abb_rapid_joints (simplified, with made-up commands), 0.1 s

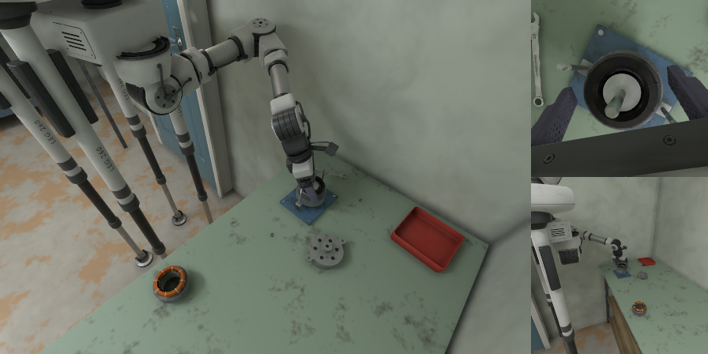R joints -73 98 99 133 115 75 -85, 675 83 77, 38 15 -91, 35 -94 0, 97. Torso joints 630. Base. Camera 751 -406 624, -29 61 -74, 90 44 1
MoveAbsJ [-73.5,97.9,98.9,132.6,114.9,74.8,-85.1], v10, fine, tool0;
g_MoveTo 96.6;
Set_torso [630.5];
Set_base [0.0,0.0,0.0];

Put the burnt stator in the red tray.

MoveAbsJ [-73.3,97.9,99.1,132.7,115.2,74.9,-85.4], v20, fine, tool0;
Set_base [0.1,0.0,0.0];
